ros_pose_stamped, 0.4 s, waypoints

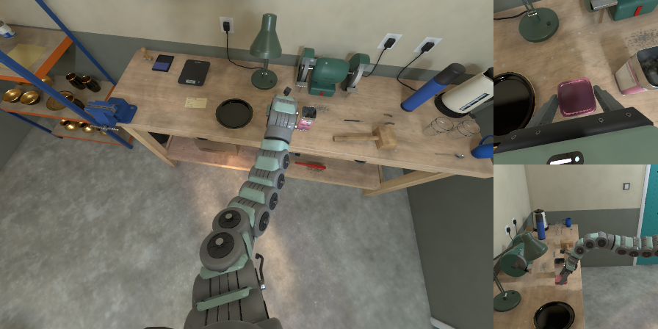R 855 -59 962, 50 -1 -87, 0 -100 1, 81. Camera 275 9 1684, 36 6 -93, 16 -99 0
pose: {position: {x: 0.8553, y: -0.0593, z: 0.9623}, orientation: {x: 0.966, y: 0.002, z: 0.258, w: 0.004}}
gripper: {position: 0.0806}

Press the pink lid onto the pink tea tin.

pose: {position: {x: 0.8634, y: -0.1156, z: 1.0323}, orientation: {x: 0.972, y: 0.008, z: 0.236, w: 0.020}}
gripper: {position: 0.0680}
